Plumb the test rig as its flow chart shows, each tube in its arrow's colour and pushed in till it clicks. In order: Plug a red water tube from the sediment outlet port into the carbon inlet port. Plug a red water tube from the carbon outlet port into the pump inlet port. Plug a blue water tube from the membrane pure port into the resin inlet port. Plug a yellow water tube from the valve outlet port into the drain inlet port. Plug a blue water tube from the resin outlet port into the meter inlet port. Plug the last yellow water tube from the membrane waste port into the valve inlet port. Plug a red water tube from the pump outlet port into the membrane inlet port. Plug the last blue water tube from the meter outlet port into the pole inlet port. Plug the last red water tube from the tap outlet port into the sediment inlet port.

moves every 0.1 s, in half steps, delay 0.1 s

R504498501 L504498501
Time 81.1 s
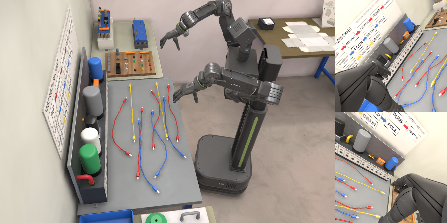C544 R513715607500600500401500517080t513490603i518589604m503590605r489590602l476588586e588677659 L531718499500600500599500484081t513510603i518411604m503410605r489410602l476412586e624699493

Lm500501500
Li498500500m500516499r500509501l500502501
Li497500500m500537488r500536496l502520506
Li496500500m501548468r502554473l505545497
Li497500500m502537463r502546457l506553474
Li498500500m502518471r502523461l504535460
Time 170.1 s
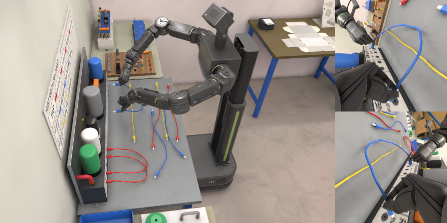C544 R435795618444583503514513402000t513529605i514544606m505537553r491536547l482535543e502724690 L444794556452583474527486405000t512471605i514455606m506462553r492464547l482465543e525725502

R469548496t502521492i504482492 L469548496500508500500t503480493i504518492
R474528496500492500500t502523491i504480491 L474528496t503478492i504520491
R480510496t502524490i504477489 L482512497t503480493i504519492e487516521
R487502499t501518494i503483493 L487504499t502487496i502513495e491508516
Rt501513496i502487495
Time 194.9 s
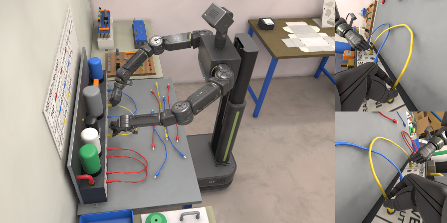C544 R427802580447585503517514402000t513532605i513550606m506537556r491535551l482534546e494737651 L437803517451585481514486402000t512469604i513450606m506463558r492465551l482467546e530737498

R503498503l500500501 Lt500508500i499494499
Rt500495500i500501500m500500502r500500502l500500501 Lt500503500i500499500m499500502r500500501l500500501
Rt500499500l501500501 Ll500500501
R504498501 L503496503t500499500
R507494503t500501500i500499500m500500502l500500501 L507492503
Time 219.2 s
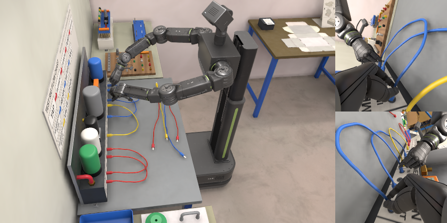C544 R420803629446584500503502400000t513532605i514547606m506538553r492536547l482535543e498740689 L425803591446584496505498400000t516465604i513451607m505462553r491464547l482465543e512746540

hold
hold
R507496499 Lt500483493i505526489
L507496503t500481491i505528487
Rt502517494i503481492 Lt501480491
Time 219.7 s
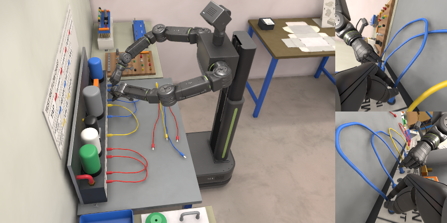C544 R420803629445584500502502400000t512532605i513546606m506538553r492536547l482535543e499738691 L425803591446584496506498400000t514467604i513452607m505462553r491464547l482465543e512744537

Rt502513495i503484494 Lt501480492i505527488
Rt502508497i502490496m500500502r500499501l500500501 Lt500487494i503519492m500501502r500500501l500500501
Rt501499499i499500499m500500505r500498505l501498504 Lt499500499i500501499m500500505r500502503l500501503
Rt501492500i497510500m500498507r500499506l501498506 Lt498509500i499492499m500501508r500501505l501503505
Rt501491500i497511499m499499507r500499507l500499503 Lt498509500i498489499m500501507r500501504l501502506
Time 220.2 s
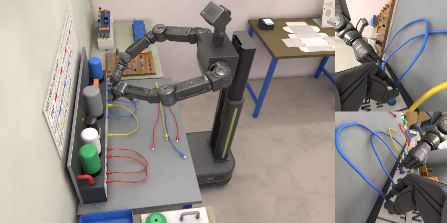C544 R421803629446584500502502400000t511530604i515547606m506537556r492535549l482534545e499738692 L426803592446584496506498400000t514470604i514453606m505463556r491465549l481465544e512744537

Rt501492500i497511499m499499505l500500501 Lt499509500i498489498m500500505
Rt500497500i498505499r500499503l500500501 Lt500504500i499495499m500500502r500500502l500500503
Ri499501500 Li500499500m500500501
Li500501501r500500502
R504494500l500500501 L506494500
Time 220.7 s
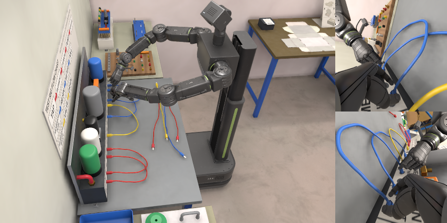C544 R421803629446584500502502400011t513522605i512557605m505536562r492534555l482533548e499738692 L426803592446584496505498400013t512478604i513443605m505463562r491465553l482467550e512744537

R509488499l500500501 L509488499
R514478502 L515476500500498500500r500501501e496474488
R520466504503504499500 L521466496498494499500e499460476
R523458507504510500500 L528458490496488500500e500442468
R524458510507518499500 L532460480492480499500e500420472
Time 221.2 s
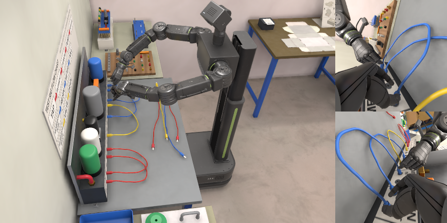C544 R423799629446584502501503400011t513522605i512557605m505536562r492534555l482533549e499735693 L428799591446584494507498400012t513478604i513443606m505463562r491466555l482467550e512740535

R524466516511526500500 L533468470490470498500e499406480
R520476519513534499500e497428490 L531478461488462497500e501408492
R520486521513538499500e499456493 L531488454486458497500e505430493
R518494520514540497500e502490501 L529494454487456495500
R515496521512540498500e500500500 L529496454489454496500
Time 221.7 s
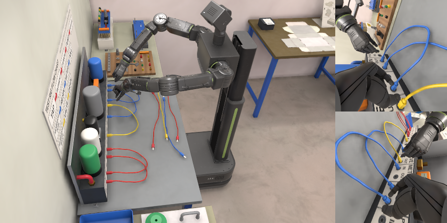C544 R427794633449583520480511403011t513522605i512557605m505536562r492534555l482533549e499720694 L434794584451583475530489405012t513478604i513444606m505463562r491466555l482467550e512722530

R514496523512542498500 L528496451488452497500
R514496523509542499500 L526496450490452498500
R516498524507542499500 L526498450492452499500
R516498524504542501500 L526498450496452499500
R516498524501542503500 L528498451497452501500
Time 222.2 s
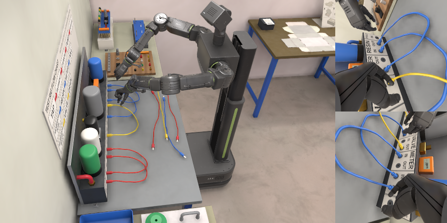C544 R430794639459582540452518414011t513522605i512557605m505536562r492534555l482533549e500720695 L440794573465582454560482422012t513478604i513444606m505463562r491466555l482467550e514718527

R514498523499542504500 L529498449500452504500
R514498525495542507500 L527500448503452508500e510500480
R516500526494540509500 L527502448504454510500
R517504526492540510500 L527504448506454511500
R516506526491540511500 L527508448506454513500
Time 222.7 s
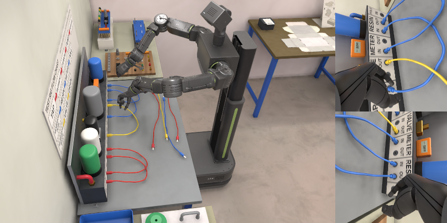C544 R433794645470582549428514432011t513522605i512557605m505536562r492534555l482533549e501723697 L446794562479582446584486447012t513478604i513444606m505463562r491466555l482467550e516718522

R516510526492540514500e502516505 L526510450505454515500
R516512526493540512500e498516499 L526512450503454514500
R516512526495540513500e497512497 L526510450504454512500
R514508523496538509500 L526508450503456510500
R515504521497534507500e494504489 L526506457501460507500e500500500
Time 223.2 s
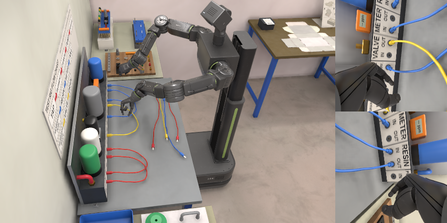C544 R436796651477582552410503456011t513522605i512557605m505536562r492534555l482533549e501726698 L451796551490582444598497478012t513478604i513444606m505463562r491466555l482467550e518721517

R510500517499528504500e494500489 L521500465498468506500
R508498512501520503500e494498489 L514498476499478504500
R506498507e495500491 L508498486499488502500
Re497502497 L505500493500494500500
hold
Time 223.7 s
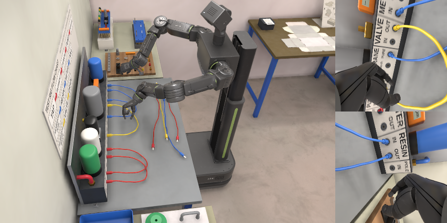C544 R438797654484582555404500471011t513522605i512557605m505536562r492534555l482533549e500726697 L455797545498582443600500497012t513478604i513444606m505463562r491466555l482467550e519721517

R502498501
hold
R502498501499500502500
hold
hold
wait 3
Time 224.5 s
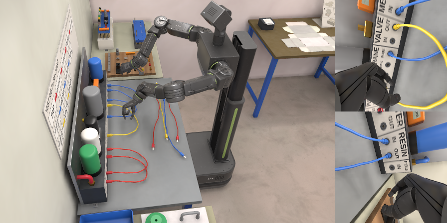C544 R438797654483582555404500471011t513522605i512557605m505536562r492534555l482533549e501726697 L455797545499582443600500497012t513478604i513444606m505463562r491466555l482467550e519721517

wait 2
L501498498 B497501500
B489504500
B477508500
B465513500
L512494498 B456516500
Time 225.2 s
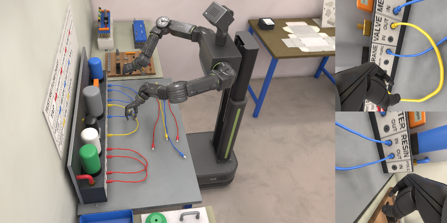C544 R444797653484582554404500471011t513522605i512557605m505536562r492534555l482533549e506726696 L461797543499582443600499497012t513478604i513444606m505463562r491466555l482467550e524721516

R508494497500500500500 B448519500
B443520500
B442521500
B443521500
B445520500
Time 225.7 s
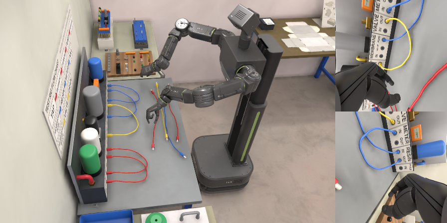C544 R476797646483582554404500471011t513522605i512557605m505536562r492534555l482533549e535726690 L493797537498582443600500497012t513478604i513444606m505463562r491466555l482467550e554721510

B451518500
B459515500
B469511500
B481507500
B492503500
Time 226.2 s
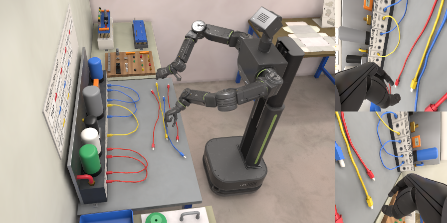C544 R500796641483582555404500471011t513522605i512557605m505536562r492534555l482533549e561726684 L517797532498582443600500497012t513478604i513444606m505463562r491466555l482467550e579721505

hold
hold
hold
hold
hold
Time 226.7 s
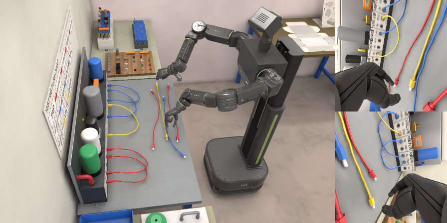C544 R501797641484582554404500471011t513522605i512557605m505536562r492534555l482533549e563726684 L517797532499582443600500497012t513478604i513444606m505463562r491466555l482467550e581721504

hold
hold
hold
hold
hold
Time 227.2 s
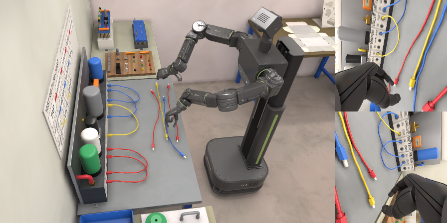C544 R501797641484582554404500471011t513522605i512557605m505536562r492534555l482533549e563726684 L517797532499582443600500497012t513478604i513444606m505463562r491466555l482467550e582721504

R497510503 L495510502
R490526504500498500500 L486526503
R479546509 L474546507
R474560511502496501500 L466560510
R476568512502496501500 L468568511
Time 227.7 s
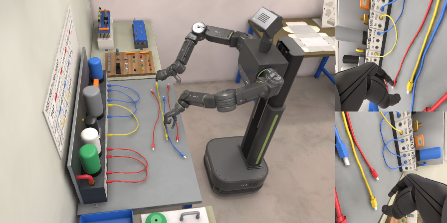C544 R498802642483582554404500470011t513522605i512557605m505536562r492534555l482533549e563729683 L514802533499582443600500497012t513478604i513444606m505463562r491466555l482467550e580724506

R481568510 L473568508
R489554506e495530481 L478554506499500502500e486540535
R497538503e497520486 L481538503
R500524500499498502500e496512488 L488526502
R502518501 L493518501
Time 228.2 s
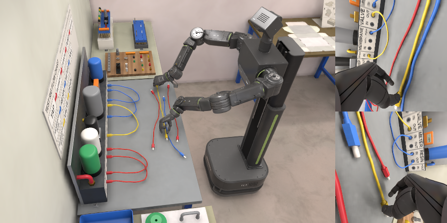C544 R495814644482582555405500469011t513522605i512557605m505536562r492534555l482533549e562736680 L509814534499582442600500498012t513478604i513444606m505463562r491466555l482467550e577733514

R502512501 L500512500
R503508499 L503508497
L507506499
R503502499 L510506497t501499501
hold
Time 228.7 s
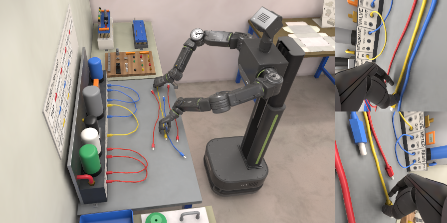C544 R495816644482582554405500468011t512522605i512557605m505536562r492534555l482533549e562737679 L508816534498582442600500498011t511477604i513444606m505463562r491466555l482467550e576735515

R501500498 Lt503501501
L504504495
Lt504503501
Rt501500500 Lt504504501
Lt504505501
L505504493t505505501
Ri500499500 L511504489t505506501
L512504487
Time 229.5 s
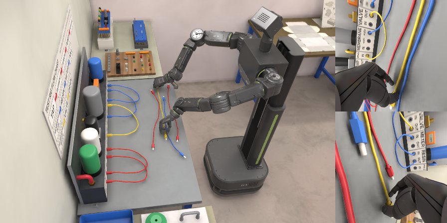C544 R495817644482582554405500468011t512522605i512556605m505536562r492534555l482533549e562737679 L509816534498582442600500498009t511475604i513444606m505463562r491466555l482467550e576735515

Lt505508502
Rt502501500 Lt504509502
Lt504510502
Lt503511502
Lt503512502
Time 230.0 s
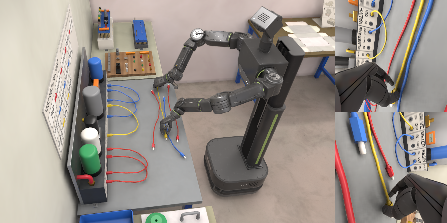C544 R495817644482582554405500468011t512522605i512556605m505536562r492534555l482533549e562737679 L510816534498582442600500498008t513473604i513444606m505463562r491466555l482467550e577735514

Lt503512502
L506506496t503513502
hold
Rt503501500 Lt504512502
Rt502503500i500497500 Lt503507502i500503500
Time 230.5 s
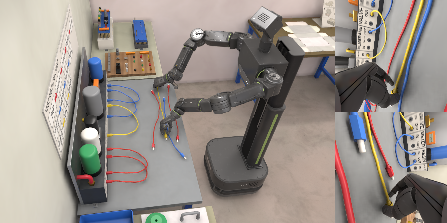C544 R495817644482582554405500468011t512522605i512556605m505536562r492534555l482533549e562737679 L510816533498582442600500498011t512477604i513444606m505463562r491466555l482467550e577735514

Rt501506500i501494500 Lt501498501i500506500
Lt501496500
Rt501506500i501494500 Lt501494500i501506500
Rt500505500i500494500 Lt501494500i501506500
Rt500505500i501494500 Lt502494500i501506500
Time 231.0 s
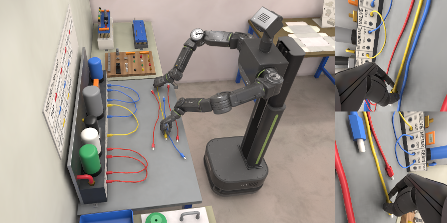C544 R495816644481582554405500468003t513528605i513551606m505536562r492534555l482533549e562737679 L510816534499582442600500498006t511475605i513450606m505463562r491466555l482467550e577735514

Rt500505500i501493500 Lt502493499i501506499
Rt500506500i501493499
Rt501508498i502489497 Lt503488497i501510497m500500499r500500499l501500499
Rt501517494i503481493m500500498r500500498l500500499 Lm500500498r500500498l501500498
Rt503525489i505473488m501500497l500500498 Li501508497m500500497
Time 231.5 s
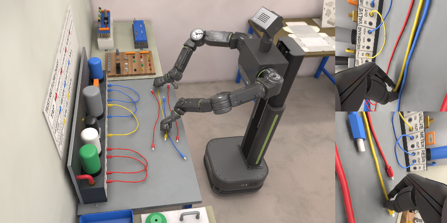C544 R495816644481582554405500468000t513531606i513548607m505536562r492534555l482533549e562737679 L510816533499582442600500498000t510472605i514455606m505463562r491466555l482467550e577735514

Rr500500497l501500498 Lt504487496i502509496r500500498l500500498
Rm500500497l501500498 Lt504486496i502510496m500500497r500499498l500500498
Rm500500497r500500498l501500498 Lt504484495i502511495
Rr500500498 Lt504484495i502513495m500500498r500499498l500499498
R502496501 L501498498t504483494i502514494m500500498
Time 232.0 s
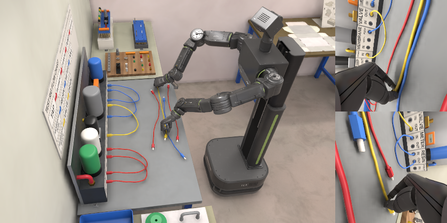C544 R495816643481582554405500468000t512532605i514547606m505536557r492533552l483533546e561737679 L510816533499582442600500498000t510472605i514456605m505463558r492465552l482467547e577735513

R503488499m500500497r500500498l500500498 L500492500t504482494i502515494r500499498
R502472494t502522490i504476489r500500498 L500474506t504481493i501516493m500500498l500499498
R503452488t502516494i503482493r500500498 L500456511t504480493i501517492r500499498
R505448487t501513496i502486495m500501498r500501498l500501498 L501448513i500518491m500499498
R507454488 L502452512t505480492i501520490r500500498
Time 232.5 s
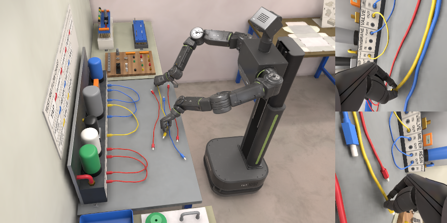C544 R495812642482582554405500468000t512531605i514547606m505536554r492533549l482533544e562735680 L510812534498582442600500497000t509469604i515455606m505463555r492464549l482465544e577733513

R504470491 L501468507t506478491i503522489m500499498l500500499
R502484494m500501500r499501499l500501499
L502494501
hold
hold
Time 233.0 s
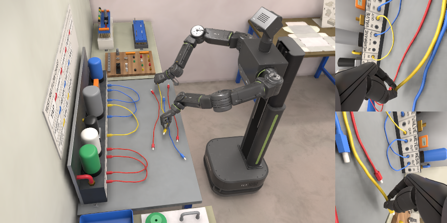C544 R495807641482582554405500468000t512531605i513547606m505538553r492535548l482535543e562732680 L510807536498582442600500498000t509469604i515455606m505462553r492465548l481465543e577730512

hold
Rr500501499
R502498501
R500498500
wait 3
R504486495500498500500 L502488501500502500500e499486502
R507472488500494500500 L502472505500506500500
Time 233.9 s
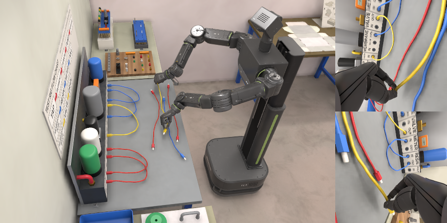C544 R495807641482582554405500468000t512531605i513547606m505538553r492536547l482535542e562732680 L510807536498582442600500498000t509469604i515455606m505462553r492465548l481465543e577730512

R510446476501486498500e501466507 L502446512501512498500
R512424464501478496500 L504424517500518496500
R515406452503470493500 L504408523500524494500
R517402442504466489500e500440496 L504402527499528491500
R517410436507462488500t502514495i503484494r500501500 L503408529497532486500
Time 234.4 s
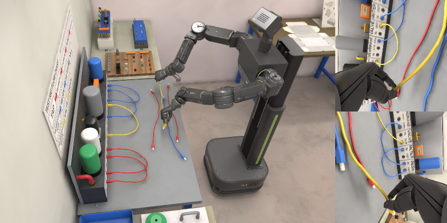C544 R496795636477582553409502458000t512531605i513547606m505538553r492536547l482535542e562726682 L510795538495582443599498488000t509469604i515455606m505462553r492465548l481465543e578721510

R519422432510458487500i503485495 L503420531496534483500
R519440430510458485500 L503438531496534483500
R520454428510456487500 L504454532495534485500
R521470427509456489500 L504470534496536488500e501478507
R521482427506456491500e491482468 L504484534497536490500e501484507
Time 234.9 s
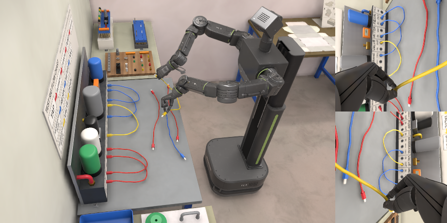C544 R500780621470581550427514433000t513530606i516546606m505538553r492536547l482535542e562715679 L510780545489581443593487465000t509469604i515455606m505462553r492465548l481465543e581711508

R521492427502456494500 L505492535499536493500
R521496427501454496500i500485494 L505496535500536496500
R523498427496454499500i500486495 L505496535502538501500
R522498429493456501500i500485494 L506498533507538505500
R521498431486456503500t501517494i501483493 L507498531511536511500
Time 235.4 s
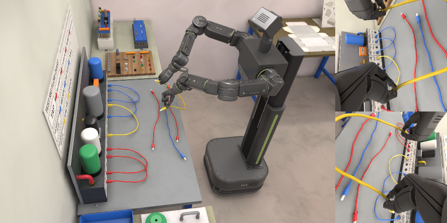C544 R503778605458581540453518414000t513531605i515546606m505538553r492536547l482535542e560713673 L510778553478581446579482442000t509469604i515455606m505462553r492465548l481465543e581709508

R520498435483458504500t502519493i502481492 L507500531513534512500
R520500439481460505500t503521492i504479491e496516499 L506500528514532512500
R518500445481464503500t503523490i503477489e497512497 L505498526514530512500
R513500458484472502500t504525489i504475488e497512497 L505498519511524509500
R510500470488480502500t504525489e498506495 L506498513509516506500
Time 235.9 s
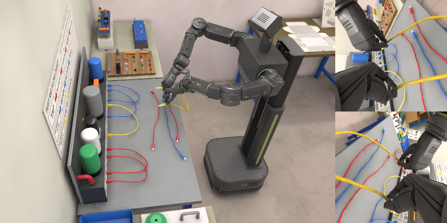C544 R507778590447583517481507402000t511531605i514546606m505538553r492536547l482535542e559716672 L510778559460583460563493423000t509469604i515455606m505462553r492465548l481465543e584711503

R507500483t503519493i503481492e498504495 L503500508
Rt502514496i502486495m500500499
L501498503502502501500
L502498501
hold
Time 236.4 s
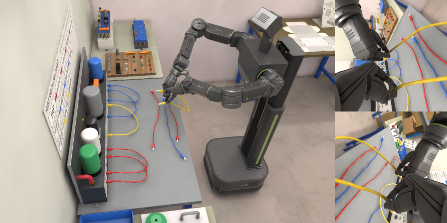C544 R507778586445583508490502401000t511531605i513546606m505538552r492536547l482535542e559716672 L510778561455583467557498418000t509469604i515455606m505462553r492465548l481465543e585713501

hold
hold
B502500500
B508501500
B517502500
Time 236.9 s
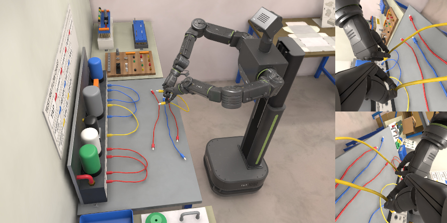C544 R507778586445583508490502401000t511531606i513546606m505538552r492536547l482535542e559716672 L510778561455583467557498418000t509469604i515455606m505462553r492465548l481465543e585713501

B526503500
B534504500
B541505499
B545506499
B548506500
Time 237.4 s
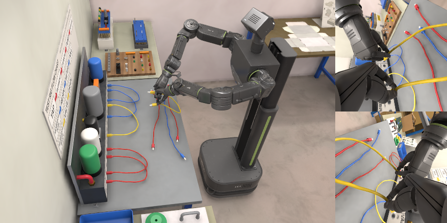C544 R492778582445583508489502401000t511531606i513546606m505538552r492536547l482535542e544717667 L495778557455583467557498418000t509469604i515455606m505462553r492465548l481465543e570713497

B550506500
B550506500
B549506499
B545506499
B540505500
